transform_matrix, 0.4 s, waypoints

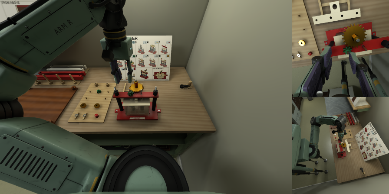R 565 90 226, 0 0 -100, -19 -98 0, 38. Base. Head 0 48. Camera 235 0 474, 67 0 -74, 0 -100 0
matrix: 0.982 -0.186 -0.003 0.565 -0.186 -0.982 0.002 0.090 -0.003 -0.001 -1.000 0.226; gripper: 0.038
base: 0.000 0.000 0.000
head: -0.001 0.839

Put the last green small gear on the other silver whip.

matrix: 0.952 0.305 0.001 0.631 0.305 -0.952 0.002 0.181 0.001 -0.002 -1.000 0.188
head: 0.000 0.839
